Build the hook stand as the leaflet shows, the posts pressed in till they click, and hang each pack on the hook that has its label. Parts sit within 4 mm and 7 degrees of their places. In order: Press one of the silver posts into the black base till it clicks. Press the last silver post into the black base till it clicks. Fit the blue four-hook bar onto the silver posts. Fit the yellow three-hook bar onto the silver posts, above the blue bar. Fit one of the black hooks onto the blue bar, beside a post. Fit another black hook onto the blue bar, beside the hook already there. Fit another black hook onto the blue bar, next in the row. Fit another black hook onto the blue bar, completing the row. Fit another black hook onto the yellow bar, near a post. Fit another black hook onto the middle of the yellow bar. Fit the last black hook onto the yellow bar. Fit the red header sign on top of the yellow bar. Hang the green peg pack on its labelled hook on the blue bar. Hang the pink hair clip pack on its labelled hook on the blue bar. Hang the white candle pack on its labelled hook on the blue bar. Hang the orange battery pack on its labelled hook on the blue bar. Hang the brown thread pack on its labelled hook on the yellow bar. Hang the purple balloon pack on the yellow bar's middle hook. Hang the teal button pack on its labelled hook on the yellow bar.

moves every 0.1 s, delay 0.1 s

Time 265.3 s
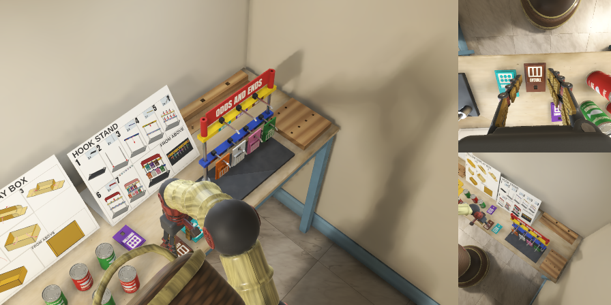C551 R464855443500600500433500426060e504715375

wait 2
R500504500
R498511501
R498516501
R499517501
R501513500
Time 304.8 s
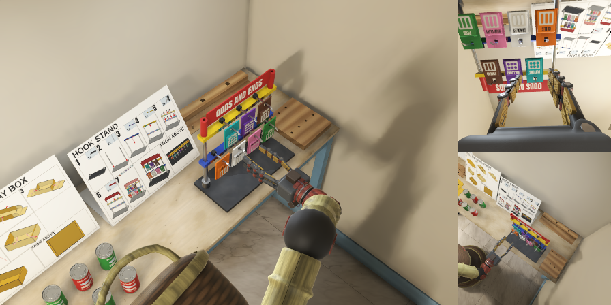C551 R526811493429499570430499429061e545733381

R515498484
R509498490
hold
hold
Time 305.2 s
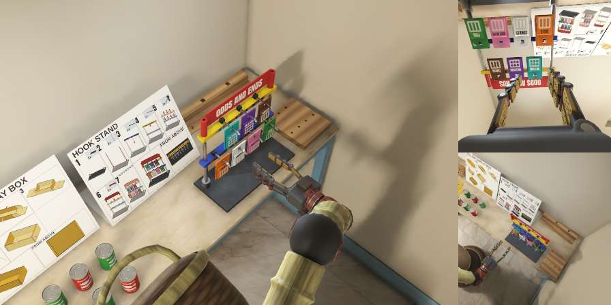C551 R530811488428499570430499428061e547733379

hold
hold
R500498498
hold
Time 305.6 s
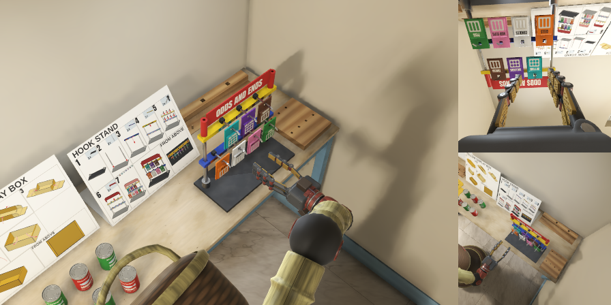C551 R530811488428499570430499428062e547733379

hold
hold
hold
hold
